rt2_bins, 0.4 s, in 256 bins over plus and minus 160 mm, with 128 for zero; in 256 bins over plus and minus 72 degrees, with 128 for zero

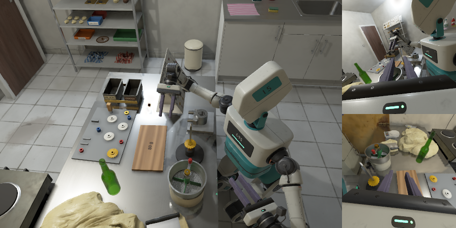R 439 -276 276, 49 60 -63, 75 -66 -5, 43. L 361 229 328, -5 -100 -7, -98 6 -18, 32. Base. Camera 781 549 1210, -29 -63 -72, -90 44 -3

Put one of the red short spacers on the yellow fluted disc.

0 159 103 148 127 130 98 168 128 128 128 128 128 128 192 128 128 128
